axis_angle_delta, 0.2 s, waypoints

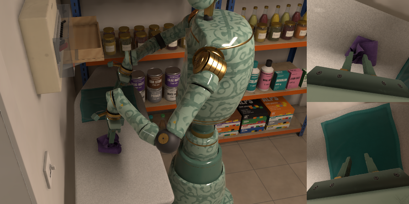R 467 -112 955, 41 12 -90, 26 -97 -1, 40. L 438 250 947, 16 6 -98, 33 -94 0, 28. Base. Camera 203 1281 1893, 4 -81 -58, -100 -5 1

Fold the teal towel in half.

right position: 2.6 -3.6 0.0; rotation: 0.29 -0.96 0.00 2.0
left position: 1.3 -1.4 2.4; rotation: 0.61 0.78 0.10 0.1; gripper: 4.0
base: 0.0 0.0 0.0
